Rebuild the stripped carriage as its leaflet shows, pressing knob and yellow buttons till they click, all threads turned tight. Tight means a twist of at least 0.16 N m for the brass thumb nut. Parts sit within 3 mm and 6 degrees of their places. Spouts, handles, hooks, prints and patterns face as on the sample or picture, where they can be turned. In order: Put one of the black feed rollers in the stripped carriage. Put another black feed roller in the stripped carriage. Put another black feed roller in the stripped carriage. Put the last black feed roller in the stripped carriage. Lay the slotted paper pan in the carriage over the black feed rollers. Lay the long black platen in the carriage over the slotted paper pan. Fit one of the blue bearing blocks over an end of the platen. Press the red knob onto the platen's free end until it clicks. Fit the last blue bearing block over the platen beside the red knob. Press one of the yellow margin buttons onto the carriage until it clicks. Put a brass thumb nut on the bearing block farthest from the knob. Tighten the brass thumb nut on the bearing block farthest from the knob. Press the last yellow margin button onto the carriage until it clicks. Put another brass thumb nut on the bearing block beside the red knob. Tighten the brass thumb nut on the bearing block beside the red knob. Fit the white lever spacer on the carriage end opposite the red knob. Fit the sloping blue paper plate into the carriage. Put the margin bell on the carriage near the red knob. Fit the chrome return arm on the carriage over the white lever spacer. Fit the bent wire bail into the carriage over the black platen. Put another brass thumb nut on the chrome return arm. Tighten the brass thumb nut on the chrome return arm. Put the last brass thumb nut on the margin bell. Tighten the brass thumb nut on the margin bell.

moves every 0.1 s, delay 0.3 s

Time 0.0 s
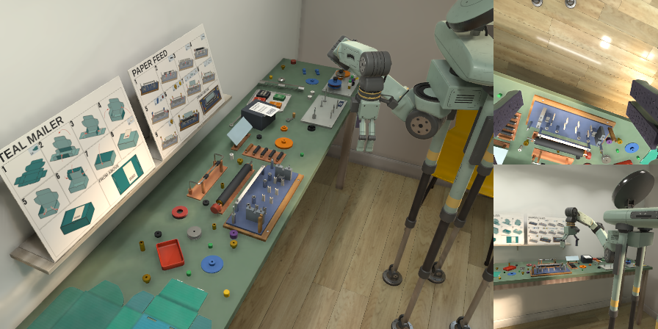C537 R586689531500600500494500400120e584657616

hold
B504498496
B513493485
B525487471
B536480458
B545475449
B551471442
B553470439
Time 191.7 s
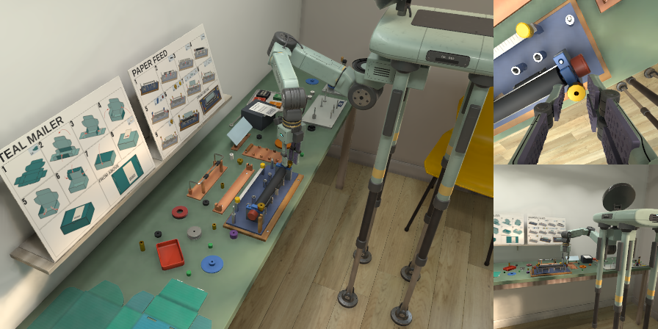C537 R536735565500600500571500570029e531669655

R500500500500448500500e494519499
R500500500500448500500
R500501500500447500500
R500501500500448500500
R500500500500448500500e496515497
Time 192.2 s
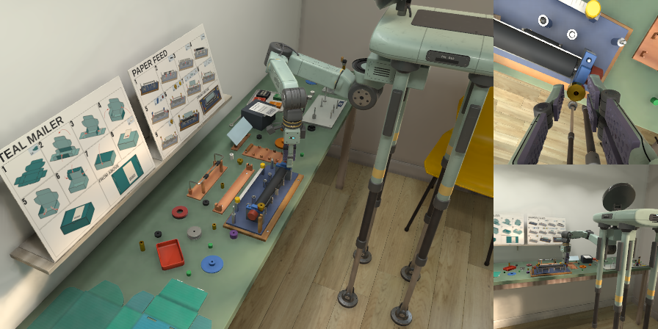C537 R537735565500600500482500598029e528679655

R500500500500449501500
R500500500500448501500
R500500500501448500500
R500500500501448500500e500497500
R500500500500448500500
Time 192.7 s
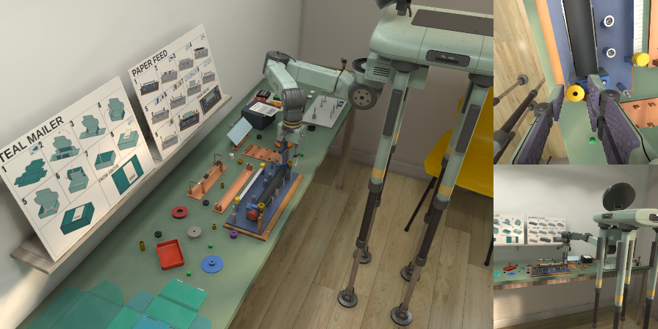C537 R536735565500600500409500541029e526686654

R500500500500448500500
R500500500500448500500e500500500
R500500500500448500500e502491503
R501500500500449500500
R500500500500448500500
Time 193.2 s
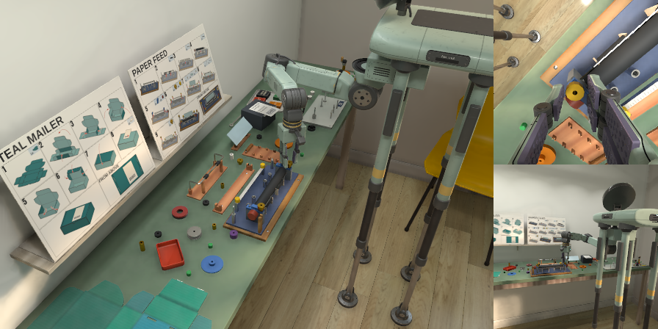C537 R536735564500600500415500447029e526687653

R500500500500447500500e500498500
R500500500500448500500
R500500500500450500500
R500500500500456500500
R500500500500469500488
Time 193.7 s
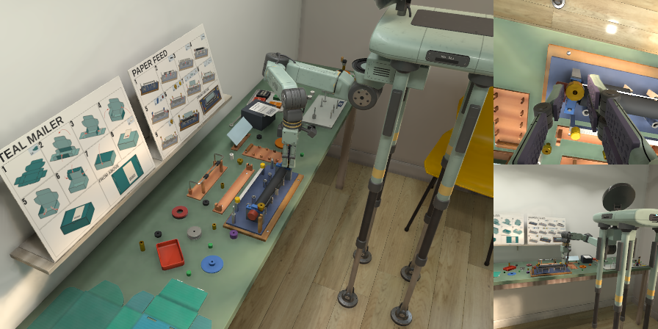C537 R537735565500600500495500400029e526686653

R500500500500494500500
R500500500500519500500
R500500500500538500500
R500500500500548500500
R500500499500552500500
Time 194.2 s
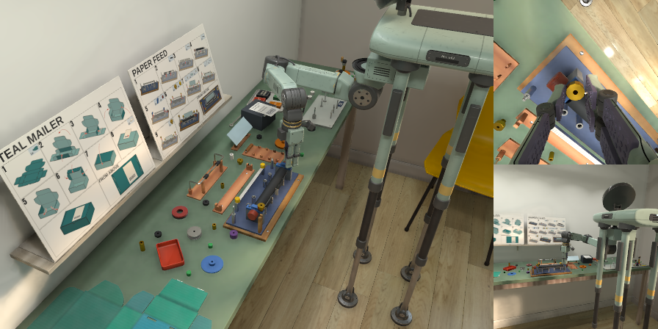C537 R536735565500600500527500404023e526688653

R500500499500553500492
R500500499500553500500
R500500499500551500500
R500500499500551500500
R500500499500553500500
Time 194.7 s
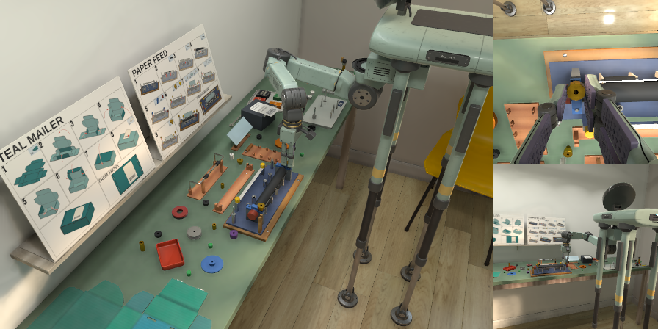C537 R537735565500600500437500422022e528681654

R499500499500552500500
R499500499500552500500
R499500499500552500500
R499500499500553500500e504488499
R499500499500553500500e500500500
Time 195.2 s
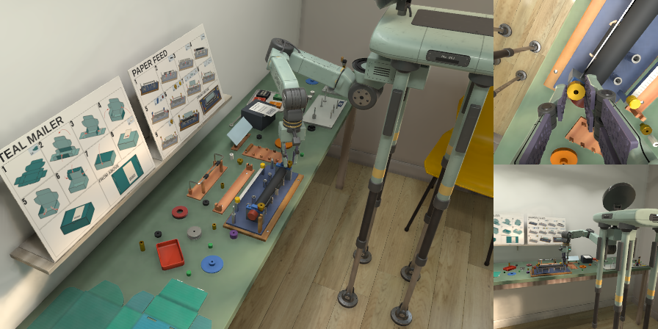C537 R537735565500600500400500506022e530671655

R499500499499551500500
R498500499500551500500e500500500
R498500499500553500500e499503500
R498500499500553501500
R498500500500552501500e500500501
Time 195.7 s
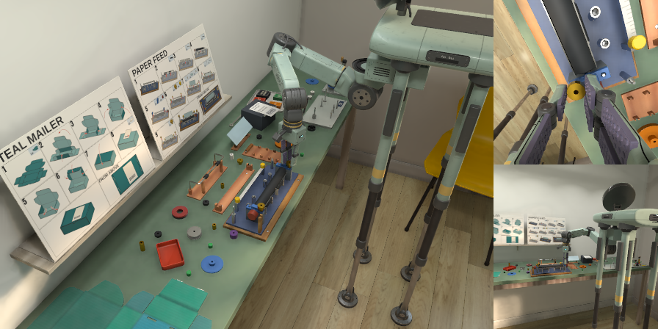C537 R537735565500600500449500586022e531668654

R498500500500552501500e499503501
R498500500500552500500e499503501
R499500500500552500500e499503501
R499500500500550501500
R499500500500543501500
